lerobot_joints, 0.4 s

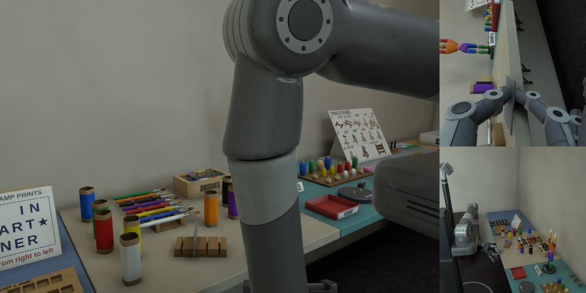R joints -80 74 -3 117 -92 82 -17, 357 184 2, 79 -56 -24, -23 9 -97, 0, tips 0 -14 176, 30 111 168, 0 8 178, -30 108 170. Torso joints 746. Base. Camera -154 592 403, 87 -45 -20, -46 -89 0
{"j1.pos": -80.2, "j2.pos": 73.8, "j3.pos": -2.5, "j4.pos": 117.1, "j5.pos": -92.1, "j6.pos": 82.4, "j7.pos": -17.5, "grip.pos": 0, "thumb_x.pos": 0.0, "thumb_y.pos": -14.0, "thumb_z.pos": 175.5, "index_x.pos": 30.3, "index_y.pos": 111.2, "index_z.pos": 167.7, "middle_x.pos": 0.0, "middle_y.pos": 8.1, "middle_z.pos": 177.6, "ring_x.pos": -30.3, "ring_y.pos": 108.2, "ring_z.pos": 170.2, "t1.pos": 745.5, "forward.pos": 0.0, "left.pos": 0.0, "turn_left.pos": 0.0}

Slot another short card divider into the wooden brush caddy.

{"j1.pos": -80.3, "j2.pos": 73.0, "j3.pos": -2.6, "j4.pos": 117.8, "j5.pos": -92.1, "j6.pos": 82.4, "j7.pos": -17.6, "grip.pos": 0, "thumb_x.pos": 0.0, "thumb_y.pos": -8.2, "thumb_z.pos": 172.8, "index_x.pos": 30.3, "index_y.pos": 98.8, "index_z.pos": 175.3, "middle_x.pos": 0.0, "middle_y.pos": 1.2, "middle_z.pos": 174.6, "ring_x.pos": -30.3, "ring_y.pos": 107.6, "ring_z.pos": 169.9, "t1.pos": 745.5, "forward.pos": 0.0, "left.pos": 0.0, "turn_left.pos": 0.0}
